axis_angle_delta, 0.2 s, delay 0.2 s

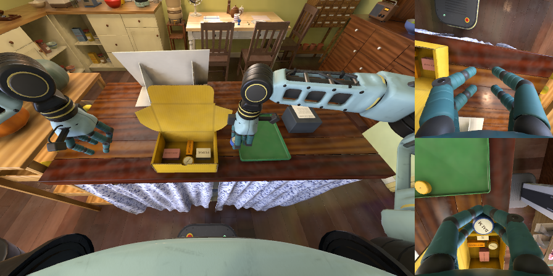R 406 -117 1025, 0 -1 -100, -100 4 0, 0, tips 19 -8 130, 19 5 131, -19 24 131, -19 -25 131. L 363 329 1068, 0 2 -100, -16 99 2, 25, tips 19 21 131, 19 -21 131, -19 -21 131, -19 21 131. Base. Head -1 54. Camera 125 -1 1424, 59 -1 -81, -1 -100 0

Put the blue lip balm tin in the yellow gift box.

right position: 0.3 14.5 -0.5; rotation: -0.16 0.27 0.95 1.0; gripper: 0.0; thumb: 0.0 0.2 -0.1; index: 0.0 -0.4 -0.2; middle: 0.0 -0.5 -0.2; ring: 0.0 0.5 -0.1
left position: 0.1 0.1 -0.1; rotation: -0.96 0.16 -0.25 0.1; gripper: 2.6; thumb: 0.0 0.0 0.0; index: 0.0 0.0 0.0; middle: 0.0 -0.1 0.0; ring: 0.0 0.0 0.0
base: 0.0 0.0 0.0
head: 0.1 0.0
